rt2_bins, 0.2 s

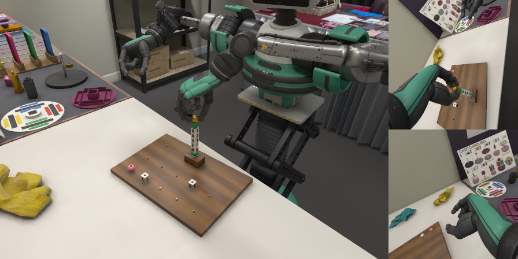R 492 -227 216, 54 61 -57, 75 -66 1, 18, tips 15 24 124, 15 70 125, 7 43 75, -10 40 66, -21 39 60. L 490 30 169, 1 0 -100, -66 75 0, 13, tips 15 -32 125, 24 -59 126, 6 -61 125, -10 -42 56, -22 -41 51. Camera 932 464 557, -58 -58 -57, -70 71 0

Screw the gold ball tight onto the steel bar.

0 128 128 128 128 128 128 207 128 128 128 128 128 128 128 128 128 128 128 128 128 128 128 128 128 128 129 128 53 255 128 128 128 128 128 128 128 128 128 128 127 127 128 128 128
